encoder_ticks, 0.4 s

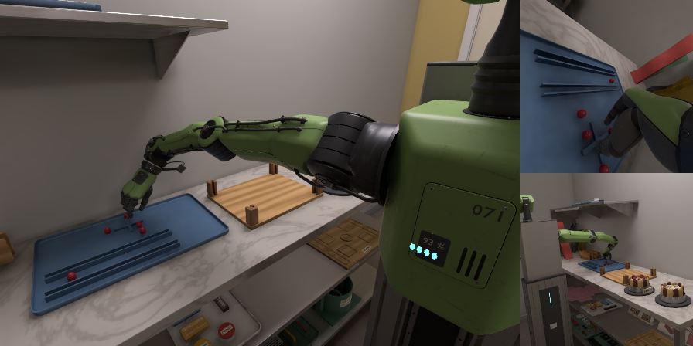R joints -48 85 22 68 51, 226 -790 886, 17 -34 -92, 90 45 0, 18, tips 15 24 124, 15 70 126, 6 44 74, -10 41 66. Torso joints 641. Base. Camera 449 26 1323, -64 -67 -39, -72 70 -3
1506,3020,2294,2823,2631,18,15,24,124,15,70,126,6,44,74,-10,41,66,641,0,0,2048

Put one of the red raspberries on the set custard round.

1506,3025,2282,2838,2637,18,14,24,124,14,70,126,6,43,73,-10,41,66,596,0,0,2048
